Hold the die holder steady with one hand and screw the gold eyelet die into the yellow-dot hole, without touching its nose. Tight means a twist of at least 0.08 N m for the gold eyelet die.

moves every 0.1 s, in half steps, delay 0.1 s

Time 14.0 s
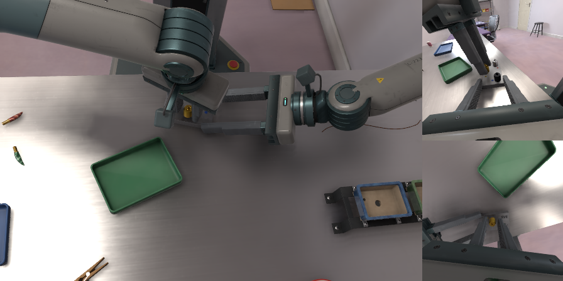C563 R512661343508598518409500542030e423585347 L521665346411544513515500599060e651600370

R500498504471486513500
R498498502478488509500
R498500502486494505500
hold
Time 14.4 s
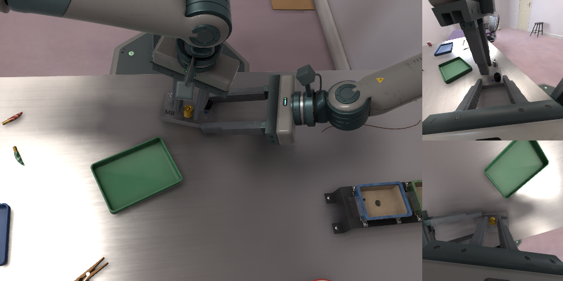C563 R512661343501600503407500536030e428578346 L521665346411544513515500599060e651600370

hold
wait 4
R496500502
hold
hold
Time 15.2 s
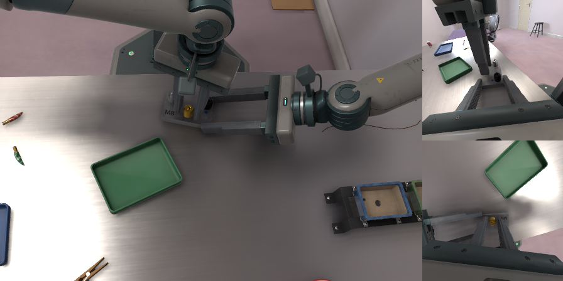C563 R512661343500600500406500535030e429578346 L521665346411544513515500599060e651600370

R498498502
hold
hold
R498498502500500500470
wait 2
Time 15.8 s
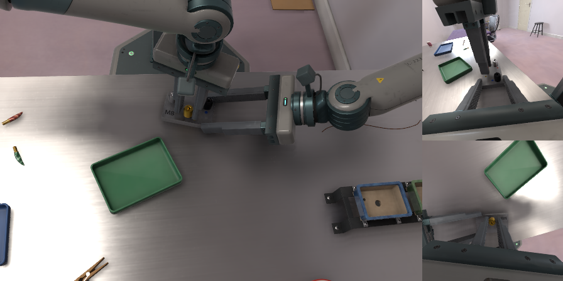C563 R512661343500600500406500535018e429578346 L521665346411544513515500599060e651600370

hold
R496498502500524500500
R496498502500566500500e500488502
R496498502500604500500
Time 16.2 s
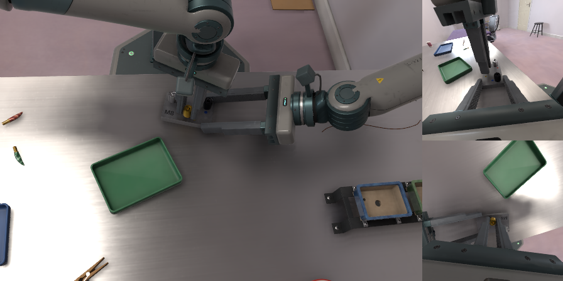C563 R512661343500600500409500541018e429578346 L521665346411544513515500599060e651600370

R496498502500626500500
R496498502500632500500
R496498502500634500500
R496498504500632500500e506484502
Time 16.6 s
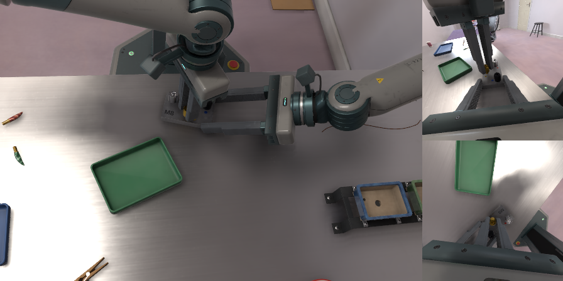C563 R512661343500600500460500592018e429575347 L521665346411544513515500599060e651600370

R496498504500632500500
R496500504500632500500
R496500504500634500500e506478504
R496500504500634502500
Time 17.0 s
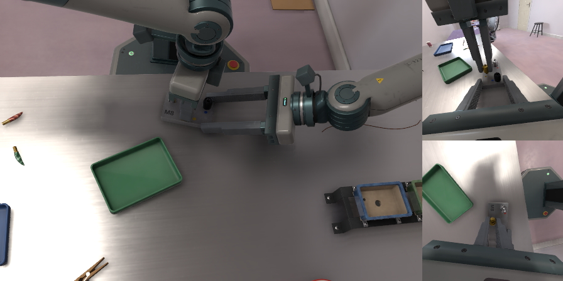C563 R512661343500600500538500592018e430572347 L521665346411543513515500599060e651600370

R496500504500632502500
R496500504500632502500
R496500506500632500500
R496500506500632502500
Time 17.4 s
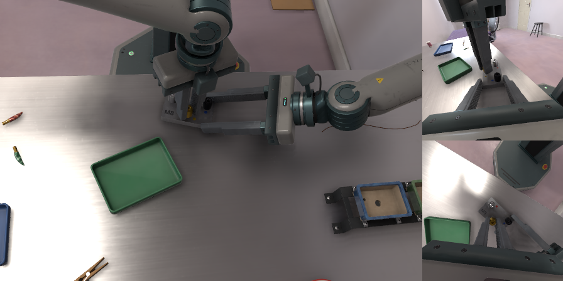C563 R512661343500600500593500537018e431568348 L521665346411543513515500599060e651601370

R496500506500632502500e512476505
R498500506500632502500
R498500506500634502500
R498500506500634500500
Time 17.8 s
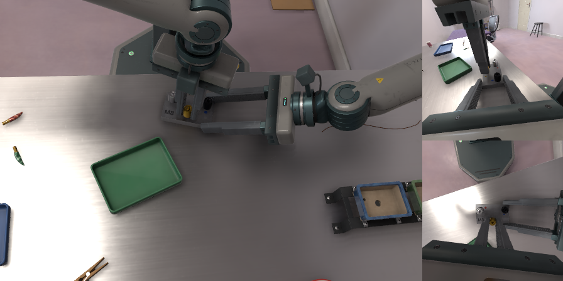C563 R512661343500600500591500459018e432564349 L521665346411543513515500599060e651601370

R498500504500634500500e514474507
R498500504500608500500
R498500504500566500500
hold
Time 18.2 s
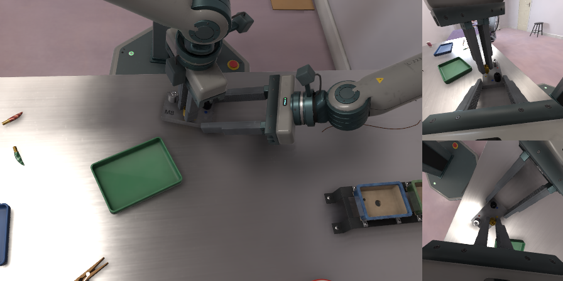C563 R512661343500600500540500408018e434560350 L521665346411544513515500599060e651601370

hold
hold
hold
R498500504500500500510
hold
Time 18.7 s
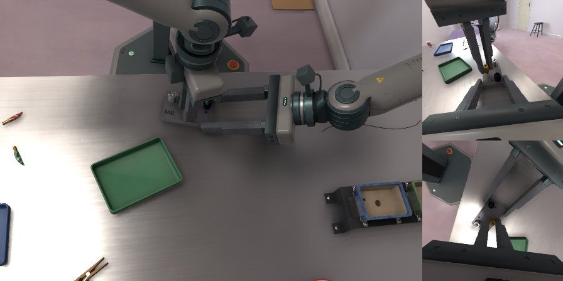C563 R512661343500600500534500406018e434559350 L521665346411544513515500599060e651601370

hold
hold
R500498502500474500500
R500498502500430500500
R498498502500390500500
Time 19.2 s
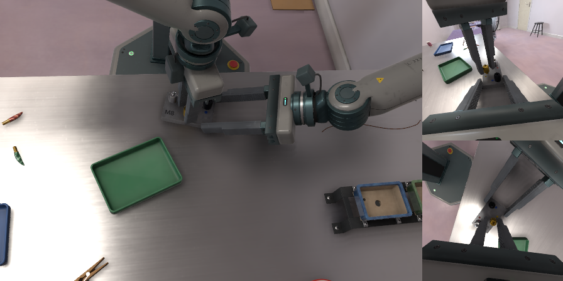C563 R512661343500600500537500407028e434559350 L521665346411544513515500599060e651600370

R498498502500372500500
R498498500500366500500e492528492
R498498502500366500500
R498498500500364500500
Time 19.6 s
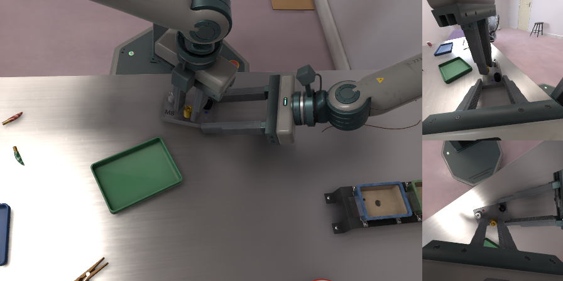C563 R512661343500600500589500454028e432564349 L521665346411544513515500599060e651600370

R498500502500364500500
R500500502500364500500e496528494
R500498502500364500500
R500498502500364500500
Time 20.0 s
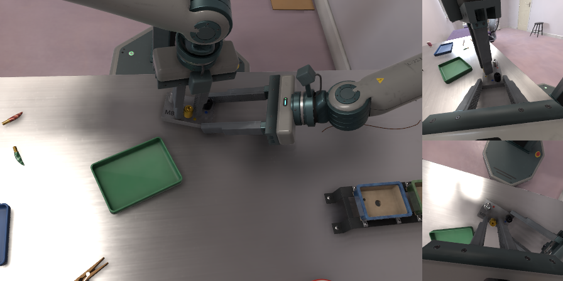C563 R512661343500600500594500534028e431568348 L521665346411544513515500599060e651600370

R498498502500366500500e496522496
R498500502500366500500
R498498502500364500500
R498498502502364500500e492518498
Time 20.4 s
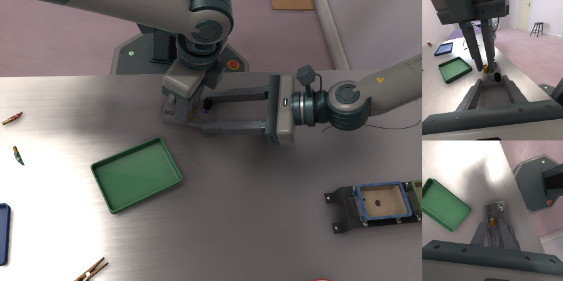C563 R512661343500600500539501592028e430572347 L521665346411544513515500599060e651600370

R498498502502364500500
R498498502502366500500
R498500502500364500500
R498500502500364500500e494514498
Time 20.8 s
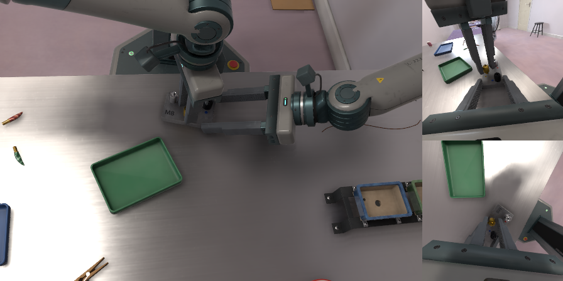C563 R512661343500600500468500595028e429575347 L521665346411544513515500599060e651601370

R500498502500364500500
R500498502500366500500
R500498502500366500500
R498500502500364500500e496516498
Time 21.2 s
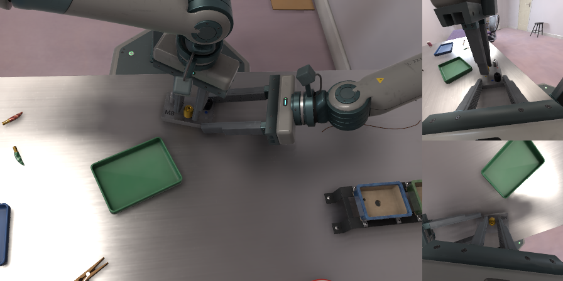C563 R512661343500600500405500531028e429578347 L521665346411544513515500599060e651600370

R498498502500364500500
R498498502500364500500
R498498502500364500500
R498500502500390500500
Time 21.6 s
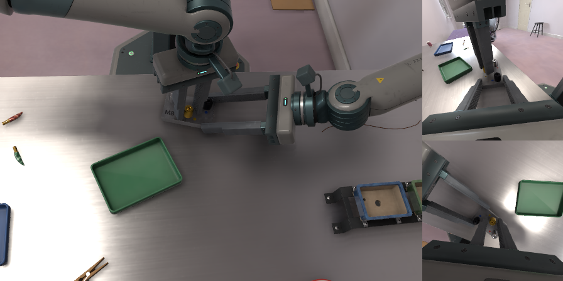C563 R512661343500600500413500451028e428580346 L521665346411544513515500599060e651600370

R498498502500434500500
Re500498500
R498498502500494500500
R500498502500500500472
